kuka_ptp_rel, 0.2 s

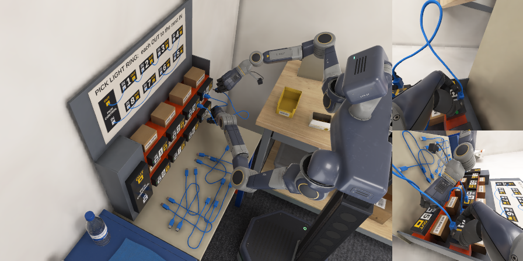R joints 59 100 -108 83 -30 30 62, 617 -243 266, 71 0 -71, 0 100 1, 3, tips 16 34 124, 16 59 125, 7 45 62, -10 43 56, -22 42 51. L joints -11 50 -53 53 31 -34 -51, 620 -172 105, 71 0 -71, 0 100 0, 3, tips 14 -34 124, 16 -59 126, 7 -45 63, -10 -43 55, -22 -42 50. Torso joints 655. Base. Camera 193 839 1280, 30 -58 -76, -89 -46 1

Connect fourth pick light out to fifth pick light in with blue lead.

R: PTP_REL {A1 -0.39, A2 0.45, A3 -0.25, A4 -0.21, A5 -0.05, A6 0.06, A7 0.27}
R: GRIP(0.0)
R: SET_thumb({thumb_x -0.8, thumb_y -4.2, thumb_z 2.2})
R: SET_index({index_x -0.8, index_y 4.9, index_z 2.9})
L: GRIP(0.0)
